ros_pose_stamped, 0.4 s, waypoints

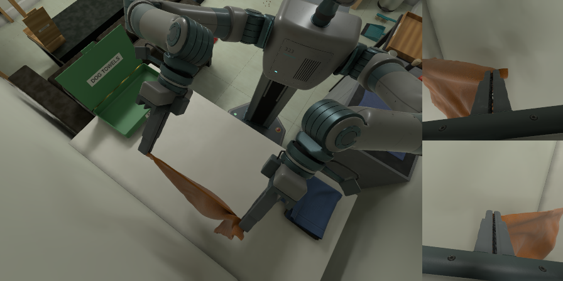R 718 -324 638, 72 -19 -67, -65 17 -74, 3. L 787 -42 639, 72 -19 -67, 65 -16 75, 3. Base. Camera 804 -134 1112, -32 -10 -94, -37 93 3
right_pose: {position: {x: 0.7179, y: -0.3238, z: 0.6381}, orientation: {x: -0.559, y: 0.723, z: -0.320, w: 0.248}}
right_gripper: {position: 0.0026}
left_pose: {position: {x: 0.7873, y: -0.0424, z: 0.6392}, orientation: {x: 0.720, y: 0.561, z: 0.249, w: 0.324}}
left_gripper: {position: 0.0033}
base: {forward: 0.0000, left: 0.0000, turn_left: 0.000}

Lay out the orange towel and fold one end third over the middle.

right_pose: {position: {x: 0.7457, y: -0.2588, z: 0.6381}, orientation: {x: -0.567, y: 0.716, z: -0.318, w: 0.253}}
right_gripper: {position: 0.0008}
left_pose: {position: {x: 0.7928, y: 0.0245, z: 0.6392}, orientation: {x: 0.716, y: 0.567, z: 0.252, w: 0.321}}
left_gripper: {position: 0.0000}
base: {forward: -0.0035, left: -0.0003, turn_left: -0.072}
